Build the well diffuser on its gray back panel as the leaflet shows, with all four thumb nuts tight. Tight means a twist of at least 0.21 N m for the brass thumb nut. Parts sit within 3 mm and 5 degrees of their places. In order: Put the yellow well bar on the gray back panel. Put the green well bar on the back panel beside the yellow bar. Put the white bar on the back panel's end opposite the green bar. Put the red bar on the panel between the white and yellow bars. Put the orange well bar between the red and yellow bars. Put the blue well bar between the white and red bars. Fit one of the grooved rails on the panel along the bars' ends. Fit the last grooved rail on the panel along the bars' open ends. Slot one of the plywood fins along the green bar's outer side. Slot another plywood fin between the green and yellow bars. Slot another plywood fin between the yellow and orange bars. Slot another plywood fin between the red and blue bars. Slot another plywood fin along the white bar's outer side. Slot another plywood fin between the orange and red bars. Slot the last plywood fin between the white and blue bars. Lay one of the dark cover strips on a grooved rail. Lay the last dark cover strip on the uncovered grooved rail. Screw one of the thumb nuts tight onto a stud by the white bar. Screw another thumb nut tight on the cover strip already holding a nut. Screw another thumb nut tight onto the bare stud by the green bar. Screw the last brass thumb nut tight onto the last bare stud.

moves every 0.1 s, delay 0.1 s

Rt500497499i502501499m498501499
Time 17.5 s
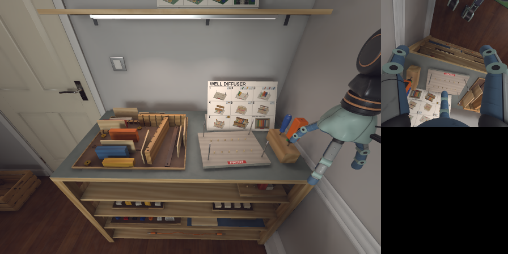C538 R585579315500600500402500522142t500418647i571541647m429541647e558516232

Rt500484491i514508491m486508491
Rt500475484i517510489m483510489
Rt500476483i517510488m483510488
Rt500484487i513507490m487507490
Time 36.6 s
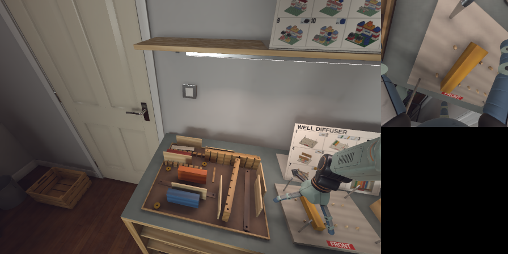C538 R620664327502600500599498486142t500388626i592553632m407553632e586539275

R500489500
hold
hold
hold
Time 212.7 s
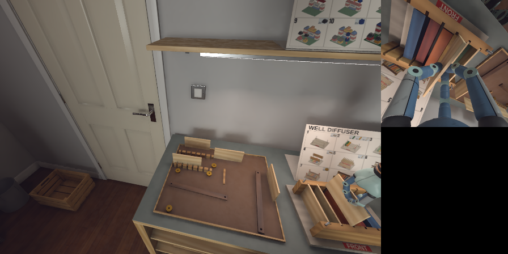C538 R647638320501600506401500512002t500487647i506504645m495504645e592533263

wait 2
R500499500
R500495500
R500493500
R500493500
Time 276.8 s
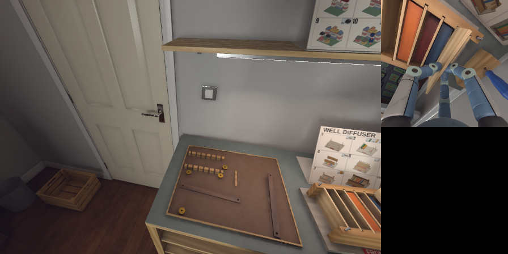C538 R694639315504600499599496486003t500486647i505503646m494503646e620561268

R500521500
R500524501
R500525500
R500523500
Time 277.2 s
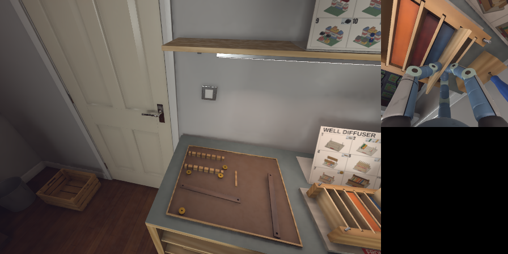C538 R694650315504600499599496486003t500486647i505503646m494503646e621564269

R500517500
R500512500
R500508500
R500506500
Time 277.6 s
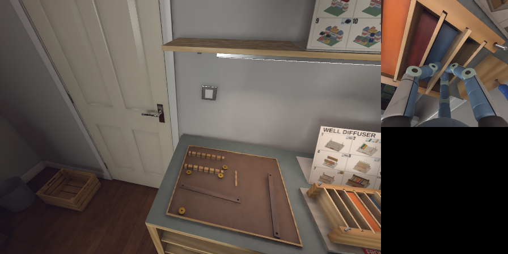C538 R694655315504600499599496486003t500486647i505503646m494503646e622566269

R500503500
hold
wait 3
Rt500504498i495497497m505497497
Rt500501500i499500500m501500500
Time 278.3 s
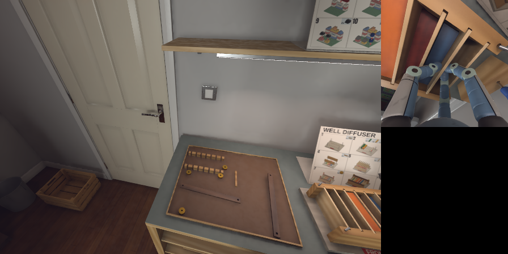C538 R694656315504600499599496486003t500486647i506503646m494504646e622566269

Rt500498500i502501500m498501500
R500501500t500496500i504502500m496502500
Rt500493500i509505500m492504500
Rt500492500i509505500m492504500
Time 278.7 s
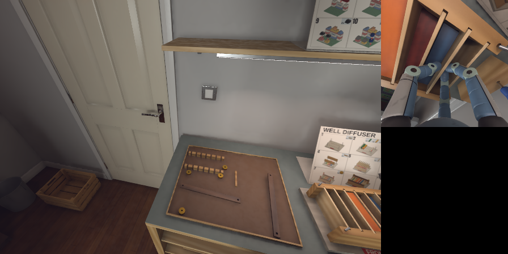C538 R694657315504600499599496486010t500483646i509506646m490506646e622566269

Rt500493500
Rt500494500
R500498500t500496501i501500500
R500492500
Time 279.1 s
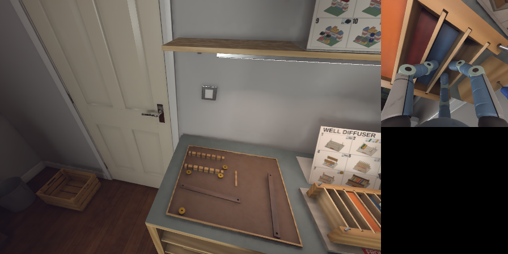C538 R694656315504600499599496486025t500475646i516509646m484509646e622566269

R500485500t500503501
R500481500t500506500
R500479500t500506500
R500477500
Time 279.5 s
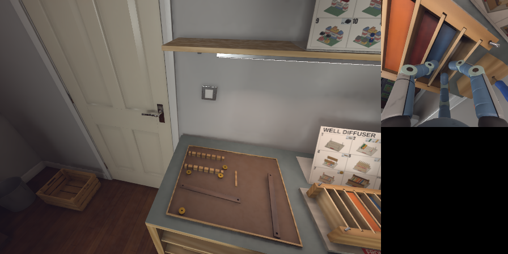C538 R694648315504600499599496486022t500480647i516509646m484509646e621563268

R500482500
R500492500t500501500
hold
R500500500
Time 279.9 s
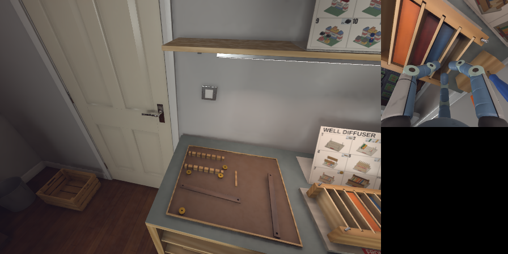C538 R694644315504600499599496486021t500482647i516509646m484509646e621562268

hold
Rt500497501i503502501m497502501
Rt500482505i516509505m484509505
Rt500461506i536521506m465521506
Rt500449501i547527501m453527501
